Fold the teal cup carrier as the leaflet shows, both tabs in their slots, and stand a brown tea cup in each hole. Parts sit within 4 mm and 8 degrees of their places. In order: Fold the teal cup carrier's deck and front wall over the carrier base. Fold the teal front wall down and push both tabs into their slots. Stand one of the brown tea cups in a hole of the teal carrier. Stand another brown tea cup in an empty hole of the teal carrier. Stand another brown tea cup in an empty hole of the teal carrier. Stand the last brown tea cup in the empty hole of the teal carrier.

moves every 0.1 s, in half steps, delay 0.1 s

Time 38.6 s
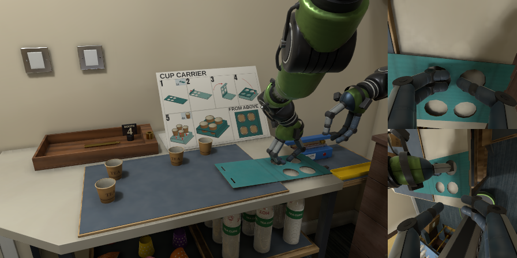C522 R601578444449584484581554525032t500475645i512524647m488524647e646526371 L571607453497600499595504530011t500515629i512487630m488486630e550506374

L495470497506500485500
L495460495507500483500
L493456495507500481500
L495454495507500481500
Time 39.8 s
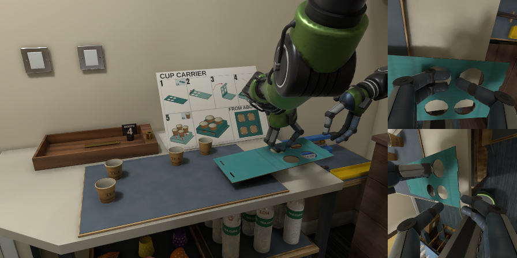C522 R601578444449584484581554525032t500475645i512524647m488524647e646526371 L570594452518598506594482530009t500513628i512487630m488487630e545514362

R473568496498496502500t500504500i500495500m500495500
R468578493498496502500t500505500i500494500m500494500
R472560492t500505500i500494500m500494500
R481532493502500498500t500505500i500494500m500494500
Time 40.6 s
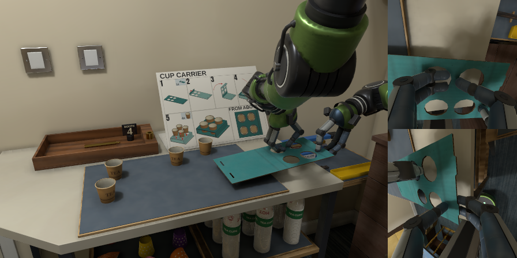C522 R596590443451586484581552526012t500484646i512514647m488514647e645526374 L570594452518598505594482530009t500513628i512487630m488487631e545514362

R497494496504500487500t500500499i500494499m500499499 L497490496t500504500i500496500m500496500
R495496497507500481500t500509496i500493497m500492496 L492470491502498502500t500505500i500495500m500495499
R493500495509500472500t500518491i500489494m500485493 L483454483507498505500t500512501i500486500m500487499
R491502495512500463500t500524487i500484491m500482491 L473456462514494514500t500519507i500480505m500480505
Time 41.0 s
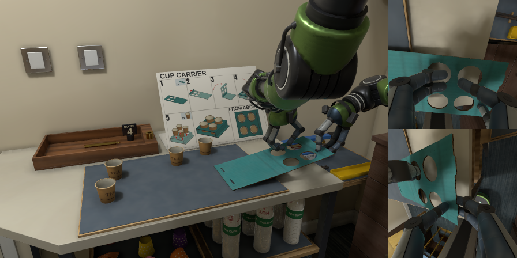C522 R595590443458590486585544528006t500487645i512509647m488510646e645526372 L569591452517598506594482530018t500518628i512483630m488482630e545515361

R491504493515500459500t500521489i500484492m500484493 L468472443524492520500t500525517i500475516m500475516
R491504493515500457500t500519491m500484493 L464490431529488528500t500527515i500474515m500474515
R491506493515500457500t500518491 L463498427531488529500t500524509i500475509m500476509
R491506495515500455500 L463502427534488531500t500526502i500475502m500475502
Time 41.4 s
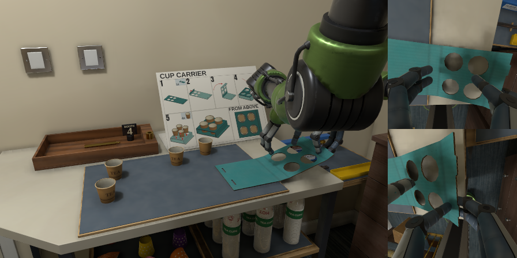C522 R594591442480598493593521530001t500490643i512508646m488509646e644526369 L564587444505598519594489532079t500549644i512452645m488452646e545522344

R489508498517500455500i500484492 L463504427534488531500t500521501i500482501m500482501
R489508496517500455500 L463504427534488531500
R489508496517500455500 L463502427534488531500t500507500i500492500m500493500
R489508494515500455500 L461502427534488531500i500495500
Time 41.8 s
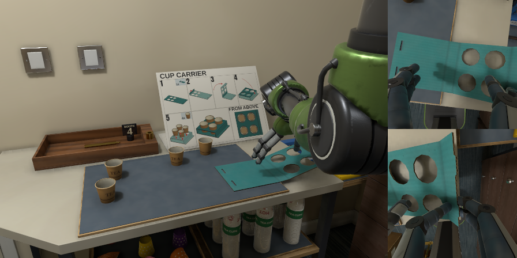C522 R594592442505600501595495531001t500490643i512508646m488508646e643526368 L557588433486592537593498538125t500573646i512430647m488430647e546526322

R489510494515500455500 L463504427534486531500
R489512494515500455500 L463506427534486531500m500499500
R489512496517498455500 L463506427532488531500
R489512496517498455500 L461504427532488533500
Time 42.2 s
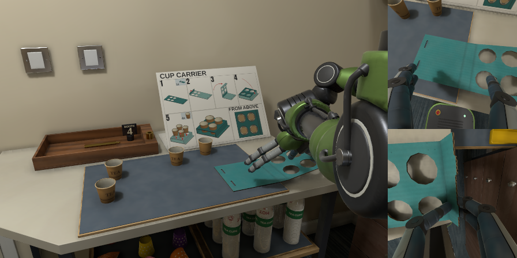C522 R592594441530595509590468529001t500491643i512508646m488508646e640526370 L551588421468580551589507545126t500575646i512426647m488426647e544526302

R489512496515500457500 L464504429532488531500
R489510496514500461500 L469504438529490528500
R491508495511500468500t500517492i500483492m500483492 L475504447526492522500
R493506497509500472500 L478504455522492521500
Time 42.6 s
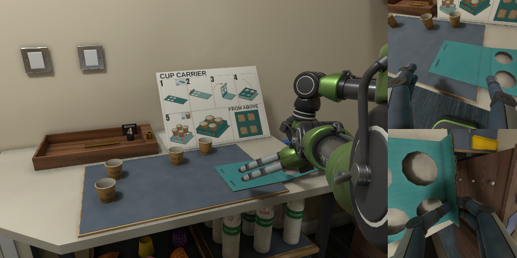C522 R591596441552584517580446526000t500491643i512508646m488508646e635525374 L544589410452563561584513553126t500575646i512426647m488426647e540523289

R497506496509500478500 L484502466517496515500
L492500479512498510500
hold
hold
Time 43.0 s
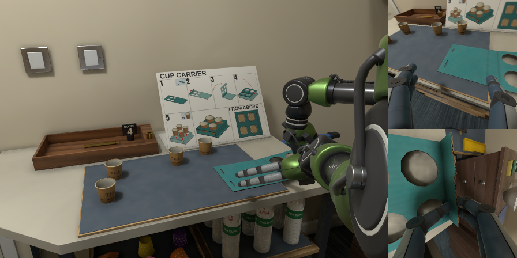C522 R590597441561577520573436524000t500491643i512508646m488508645e631524376 L541589405446553565581515556126t500575646i512426647m488426647e537521284

hold
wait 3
L502500500
R502500500 L502500502
hold
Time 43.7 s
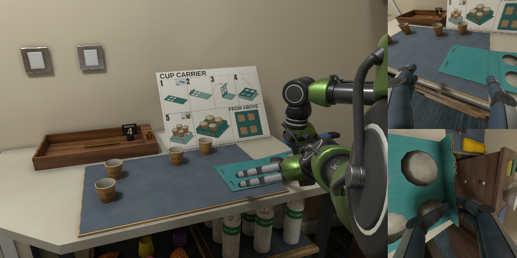C522 R591597441561577520573436524000t500491643i512508645m488508645e630524376 L541589405445553565581515556126t500575646i512426647m488426647e536521284

hold
hold
L495524509
L489548518
L487554520500502500500
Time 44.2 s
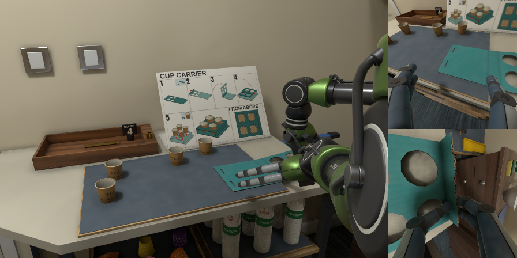C522 R591597441561577520573436524000t500491643i512508645m488508645e630524376 L541590406445553565581515556126t500575646i512426647m488426647e537521284

R500494500500500500500 L492546515
R495468497497500509500t500516493m500483491 L497534509
R487438494495500517500 L501526504
R476410490492502528500 L502516502
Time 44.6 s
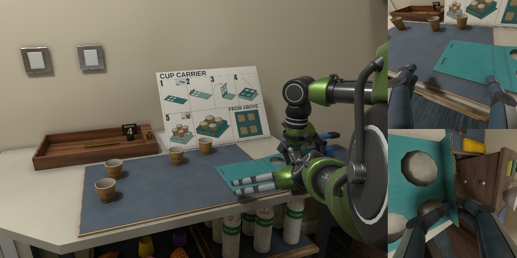C522 R590595441560578520574437524000t500491643i512507645m488507645e631524376 L539598409446553565582515556126t500575646i512426647m488426647e540523289

R463398486490502534500t500512495i500488495m500487494
R448396480488500537500t500504498i500496498m500496498 Lt500502499
R433402477486500539500t500499499i500501500m500501500
R420412471486500539500t500498499i500503500m500503500 L498510498t500503498
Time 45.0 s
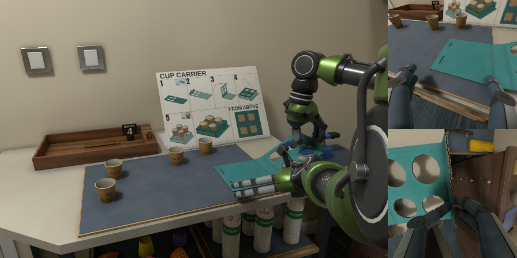C522 R585580439545588515584452526000t500491644i512507645m488507645e634525374 L540599410447552567582512556126t500573647i512426647m488426647e540523290

R410422469486500539500t500496500i500503500m500503500
R403432464486500539500t500495501i500503500m500503500 Lt500504498
R396444463486500539500t500490501i500511500m500511500
R392456461486500537500t500491502i500512500m500512501 Lt500504499
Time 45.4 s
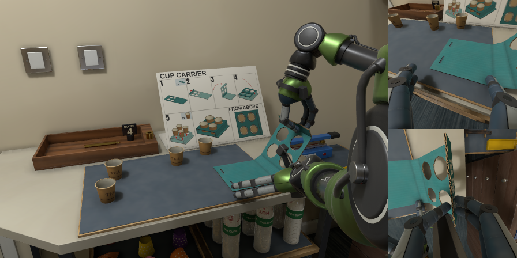C522 R570567434525596509592474529008t500488643i512513646m488513646e632525375 L540599410447552567582511556126t500574646i512426647m488426647e541523290

R390468462488500535500t500493501i500511499m500511500
R388484460489500532500t500496501i500507500m500507500
R388498460489500532500 Lt500504498
R388516460491500528500i500501500m500501500
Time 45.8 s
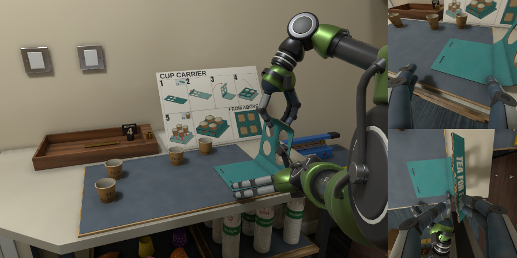C522 R552561428506600502595494531031t500478645i512526646m488526646e628524377 L539599410447552567582511556126t500574646i512426647m488426647e541523290

R394536463492500524500i500498500m500498500 Lt500504498
R408558469495500517500m500497500
R427576476i500497500m500496500
R457590485499500504500i500497501m500497501
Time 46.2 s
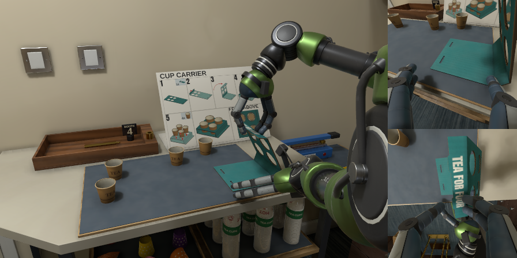C522 R533565422492600497595508531031t500477645i512525646m488525646e623522378 L539599410447552567582511556126t500575645i512426647m488426647e541523290

R487592494502500500500m500498501
R504570499502500498500
R509540503
hold
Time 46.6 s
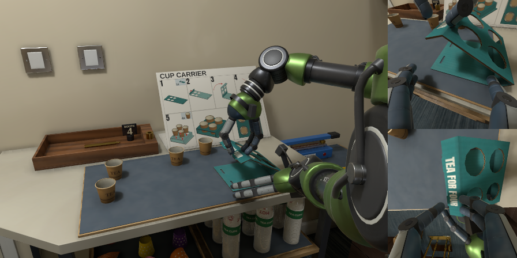C522 R528579420492600497595509531027t500477645i512521646m488521647e620521378 L539599410447552567582511556126t500576645i512426647m488426647e541523290

Lt500503499
hold
Rm500501500
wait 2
R502500502
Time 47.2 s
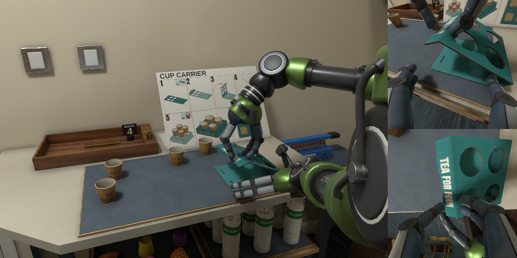C522 R528581420492600497595509531027t500477645i512522647m488522647e621521378 L539599410447552567582511556126t500575646i512426647m488426647e541523290

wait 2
R507516505502500498500
R509534507501500494500
R505546503502500489500
R496550501504500487500
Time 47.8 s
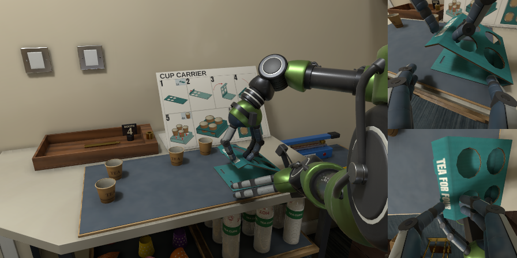C522 R529584421494600498595506531027t500477645i512522647m488522647e620521379 L539599410447552567582511556126t500575646i512426647m488426647e541523290

R489552496506500485500
R487550496506500485500
R491536495 Lt500502499
hold
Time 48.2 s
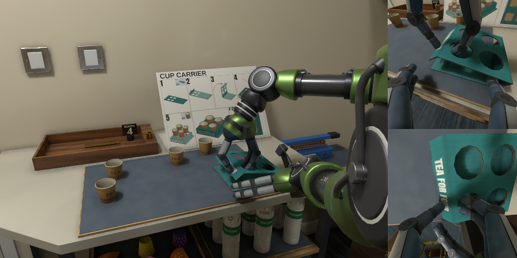C522 R527593420502600500595498531028t500477645i512522647m488522647e615519381 L539599410447552567582511556126t500576645i512426647m488426647e541523290

hold
Ri500495500m500496500
R502500500t500499500i500494500m500495500
R502502500m500495500
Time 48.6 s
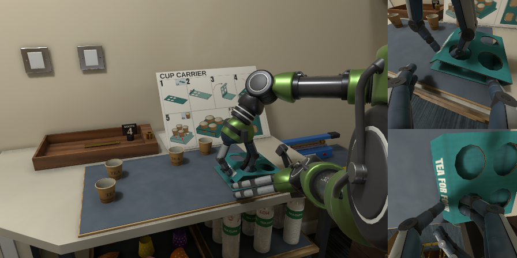C522 R527594420504600501595496531027t500477645i512521647m488521647e613518381 L539599410447552567582511556126t500575646i512426647m488426647e541523290

Rt500501500i500498499m500499500
Rt500510497i500493497m500494498
Rt500519493i500486495m500487495
Rt500524490i500481493m500482493
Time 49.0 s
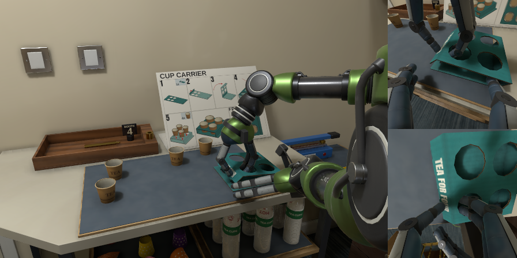C522 R527594420503600501595496531021t500480644i512518646m488518646e613518381 L539599410447552567582511556126t500575646i512426647m488426647e541523290

Rt500519492i500483493
Rt500514494i500486494m500487495
R498504498502500498500t500510496i500488496m500489496
R491510497503500493500t500511496
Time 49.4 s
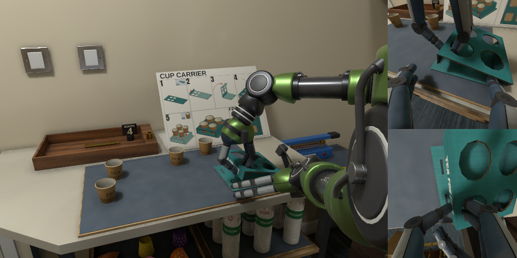C522 R527594420503600501595497531000t500493639i512508643m488508643e614518381 L539599410447552567582511556126t500575645i512426647m488426647e541523290

R485514496503500491500
R483514495503500491500t500512495i500488495m500489496
R483516495503500493500i500487494m500488495
R485514494503500493500
